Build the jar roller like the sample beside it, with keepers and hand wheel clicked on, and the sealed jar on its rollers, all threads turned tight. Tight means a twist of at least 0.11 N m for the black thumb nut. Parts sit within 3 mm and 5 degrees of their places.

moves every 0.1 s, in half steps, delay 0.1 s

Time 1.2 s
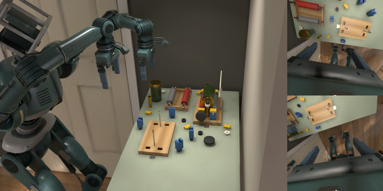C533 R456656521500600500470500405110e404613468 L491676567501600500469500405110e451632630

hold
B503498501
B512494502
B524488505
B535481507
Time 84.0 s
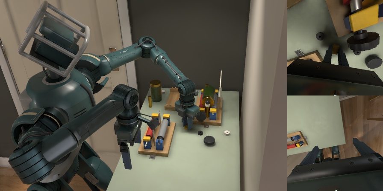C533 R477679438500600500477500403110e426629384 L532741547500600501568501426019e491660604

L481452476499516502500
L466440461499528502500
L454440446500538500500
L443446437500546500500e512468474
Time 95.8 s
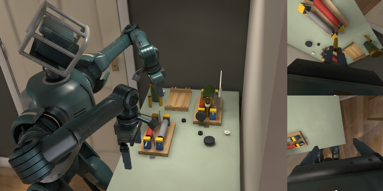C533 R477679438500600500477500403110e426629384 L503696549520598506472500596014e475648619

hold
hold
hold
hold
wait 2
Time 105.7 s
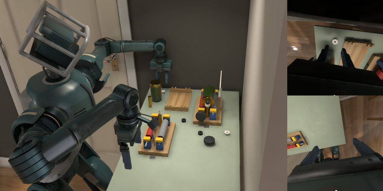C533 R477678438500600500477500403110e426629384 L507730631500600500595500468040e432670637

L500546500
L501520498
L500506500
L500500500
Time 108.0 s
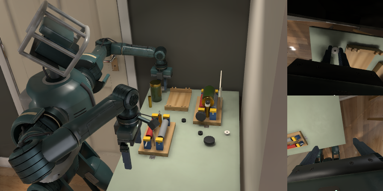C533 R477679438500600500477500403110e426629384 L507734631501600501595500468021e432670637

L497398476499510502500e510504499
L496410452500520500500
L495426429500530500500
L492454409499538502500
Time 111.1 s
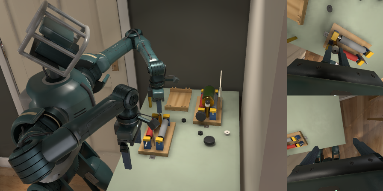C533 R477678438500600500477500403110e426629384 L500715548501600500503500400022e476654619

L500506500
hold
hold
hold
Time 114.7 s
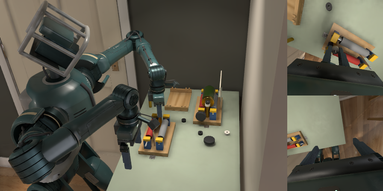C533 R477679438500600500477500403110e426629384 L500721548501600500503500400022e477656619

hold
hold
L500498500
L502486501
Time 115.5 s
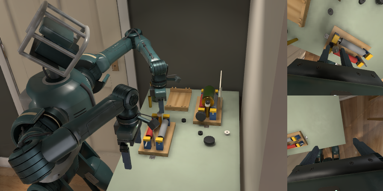C533 R477678438500600500477500403110e425629384 L504714550501600500505500400033e476654619

L579532536500486500500
L579556536500488500500
L571564533500488500500
L558572527500490500500
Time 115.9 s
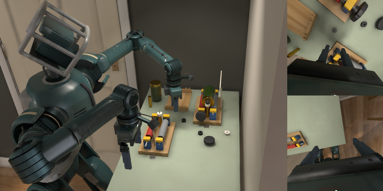C533 R477679438500600500477500403110e426629384 L521721557500600500515500401037e477656619

L546574520501492498500e517514486
L527562512501494498500
L513540505
L504520502
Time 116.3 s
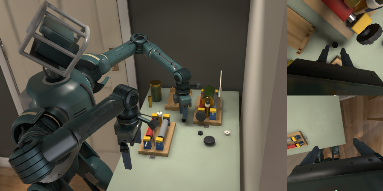C533 R477679438500600500477500403110e425629384 L529735561500600500521500402037e481659615

L500506500
hold
hold
hold
L500510500
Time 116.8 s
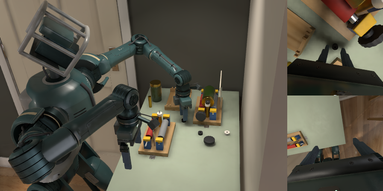C533 R477678438500600500477500403110e426629384 L529737561500600500521500402037e481660615

L498518499
L498522499
L500522500
L500518500
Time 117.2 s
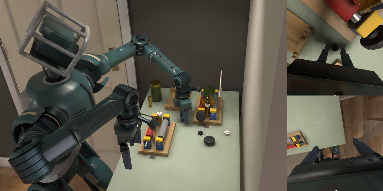C533 R477679438500600500477500403110e426629384 L529740561500600500521500402037e482662615

L500510500500500500463
L500504500
hold
hold
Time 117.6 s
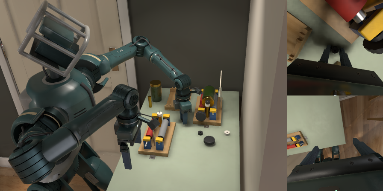C533 R477679438500600500477500403110e426629384 L529742561500600500521500402026e482662614

hold
hold
L500496500
L500482500
L496464498500498500500
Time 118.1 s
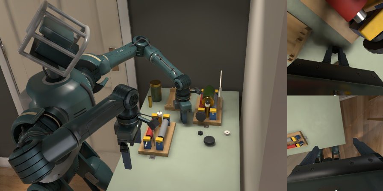C533 R477679438500600500477500403110e426629384 L529742561500600500521500402019e482662615

L486436492500492500500
L473414488500484500500
L458408482500474500500e481468515
L444414474500466500500
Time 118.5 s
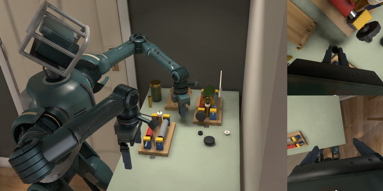C533 R477679438500600500477500403110e426629384 L525727559501600500529500404019e478657618

L431426467501458503500
L422436463501452503500
L421454464500452500500
L428476468500456500500
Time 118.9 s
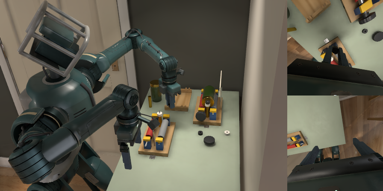C533 R477679438500600500477500403110e426629384 L511712553501600500555500416019e476653619

L451502478499470502500
L477520488499486502500
L493518496499494502500
L498508499
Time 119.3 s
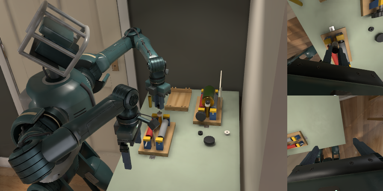C533 R477679438500600500477500403110e426629384 L501711548501600500572500431019e476653619

L500502500500500500500
hold
hold
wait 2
L501506498
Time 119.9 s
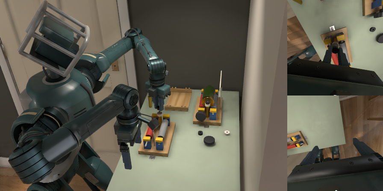C533 R477679438500600500477500403110e426629384 L500712548500600500573500431019e476653619

L501514498
L500514500
L500512500
L500510500
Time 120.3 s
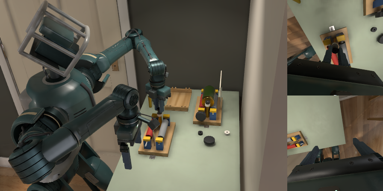C533 R477679438500600500477500403110e426629384 L500715548500600500573500431019e476654619

L500510500
L500510500
L500510500e500496500
L500508500
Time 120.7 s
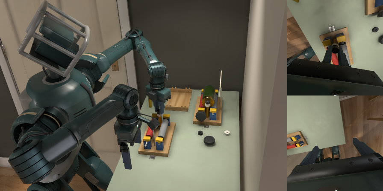C533 R477678438500600500477500403110e426629384 L500717548500600500573500431019e477654619

hold
hold
L502506501500542500500
L502506501500586500500
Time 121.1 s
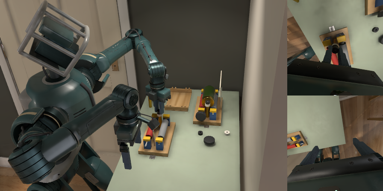C533 R477679438500600500477500403110e426629384 L500717548500600500564500423019e477654619

L502506501500602500500
L502506501500604500500e501498498
L503506499500604500500
L501506498500604500500
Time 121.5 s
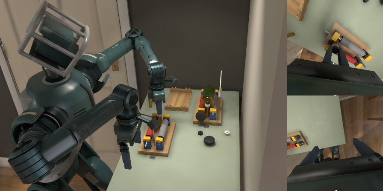C533 R477678438500600500477500403110e426629384 L500717548500600500493500400019e477654619

L501506498500604500500
L501506498500606500500e501498498
L501506498499606502500
L501506498499604502500
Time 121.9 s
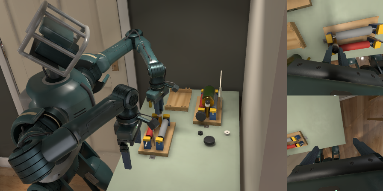C533 R477679438500600500477500403110e426629384 L500717548501600501432501427019e477654619

L501506498498604499500
L501506498498604499500
L501506498499604502500e502496496
L499506497499604502500
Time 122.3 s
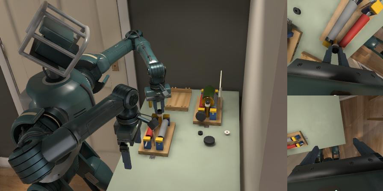C533 R477678438500600500477500403110e425629384 L500717548501600500400501495019e476655619

L499506497500606500500
L499506497499606502500
L499506497499604502500
L499506497499604502500e501496498
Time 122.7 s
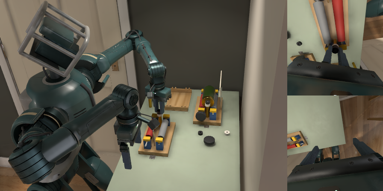C533 R477678438500600500477500403110e425629384 L501717548501600500425500566019e477655619

L499506497499604502500
L498506499499604502500
L498506499499606502500
L498504499500606500500
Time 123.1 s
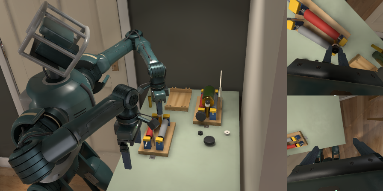C533 R477678438500600500477500403110e425630384 L501717548501600500493500600019e476655619

L498504499500604500500e501496498
L498504499501604503500
L498504499501604503500
L498504499500598500500
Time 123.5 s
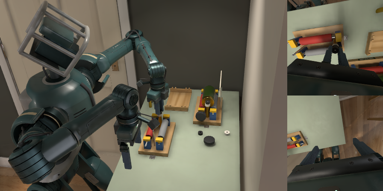C533 R477678438500600500477500403110e426629384 L501717548501600500565500576019e477655619

L500504500500562500500
hold
hold
hold
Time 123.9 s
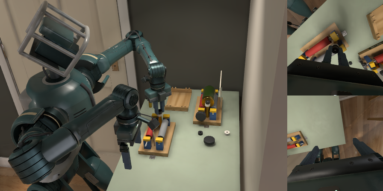C533 R477678438500600500477500403110e425629384 L501717548501600500588500548019e477656619

L500504500500502500512
hold
hold
hold
L500500500500476500500
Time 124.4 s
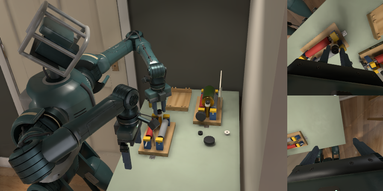C533 R477679438500600500477500403110e425629384 L501718548501600500588500547031e477656619

L500500500500432500500e500496500
L500500500500402500500
L500500500500394500500
L499500502502392501500e501496498
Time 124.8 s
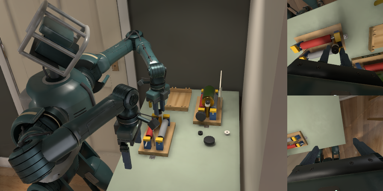C533 R477678438500600500477500403110e426629384 L501718548501600499560500580031e477656619

L500500500502392501500
L501500498500392500500
L500500500500394500500
L499500502501394498500e498492499
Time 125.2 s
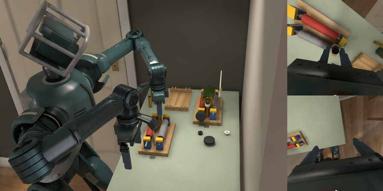C533 R477679438500600500477500403110e425629384 L501718548500600500484500599031e477656619

L500500500501392498500
L500500500500392500500
L500500500500392500500
L500500500500392500500
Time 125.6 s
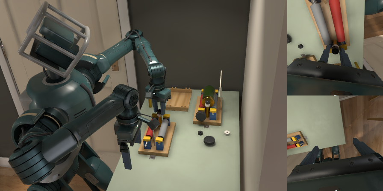C533 R477678438500600500477500403110e425630384 L500718548501600500412501548031e477655619

L500500500500394500500e501494498
L500500500500392500500
L500500500500392500500
L500502500500392500500
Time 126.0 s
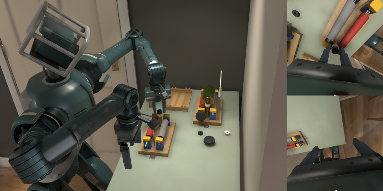C533 R477678438500600500477500403110e425629384 L500717548501600500405501470031e477655619

L500500500500392500500e500496500
L500500500500394500500
L500500500500394500500
L500500500500392500500
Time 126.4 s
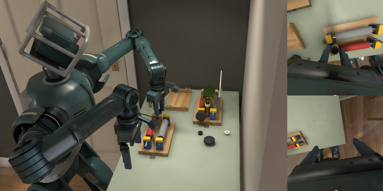C533 R477678438500600500477500403110e426629384 L500718548501600500455500410031e477655619

L500500500500392500500e499496502
L500500500500392500500
L500500500500392500500
L500500500500394500500e500498500
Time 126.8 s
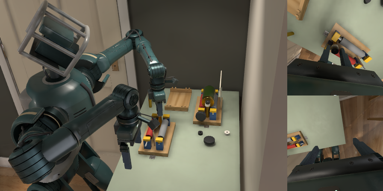C533 R477678438500600500477500403110e426629384 L500718548500600500534500406031e477655619

L500500500500394500500
L500500500500392500500
L500500500500392500500e499494497
L500500500501408498500
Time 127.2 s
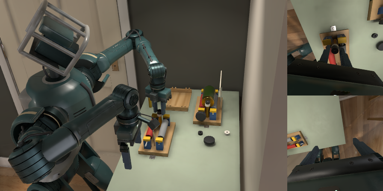C533 R477679438500600500477500403110e426629384 L500718548500600500587500451031e477655619

L500500500501436498500
L502500501500464500500
hold
L500500500
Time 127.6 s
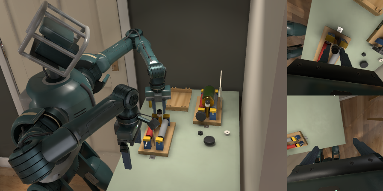C533 R477678438500600500477500403110e425629384 L501718548501600500600499500031e477654619

hold
L500500500500500500484
L500500500
hold
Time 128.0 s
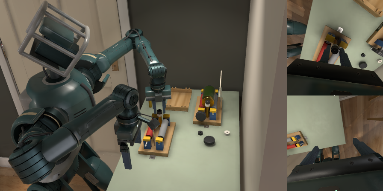C533 R477679438500600500477500403110e425629384 L501718548500600500600500501025e477654619

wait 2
L502500501500500500491
L502500501500524500500
L502500501500568500500
L502500501498600499500
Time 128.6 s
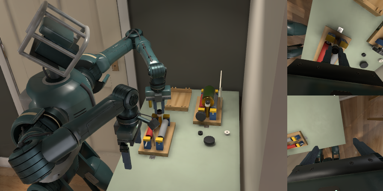C533 R477679438500600500477500403110e425629384 L500718548500600500600500494021e477654619

L502500501498610499500e497496501
L502500501500610500500
L500500500500610500500
L500500500500612500500
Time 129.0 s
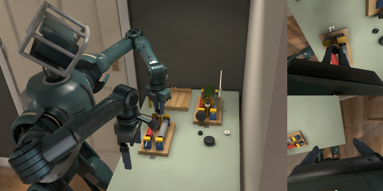C533 R477679438500600500477500403110e425629384 L500718548500600500567500426021e477654619

L500500500500612500500
L502500501500610500500e499500502
L502500501499610502500
L502500501499610502500
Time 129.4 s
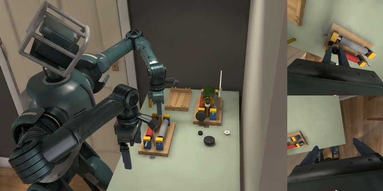C533 R477678438500600500477500403110e426629384 L500718548501600500490500400021e477655619

L500500500500610500500e499498502
L500500500500610500500
L500500500500610500500
L502500501500610500500e499500502
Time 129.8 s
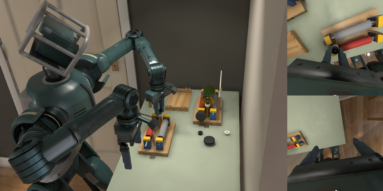C533 R477678438500600500477500403110e426629384 L500718548501600500420501440021e477655619

L502500501500610500500
L502500501502610501500
L502498501502610501500
L502498501500610500500e498494499
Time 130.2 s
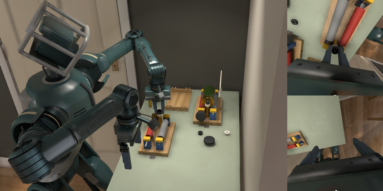C533 R477679438500600500477500403110e426629384 L500718548501600500402501518021e477656619

L502498501500608500500
L502498501502610501500
L502498501500610500500
L502498501500610500500
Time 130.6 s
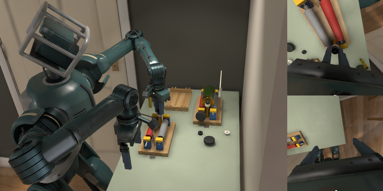C533 R477678438500600500477500403110e425630384 L500718548500600500446500584021e476656619

L502498501500610500500e502494496
L502498501501610498500
L502498501501610498500
L502498501500610500500
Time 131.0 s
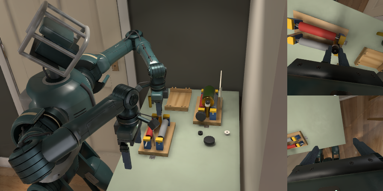C533 R477678438500600500477500403110e426629384 L500718548500600499526500597021e476656619

L502498501500610500500e501498498
L502498501501586498500
L502498501501542498500
hold
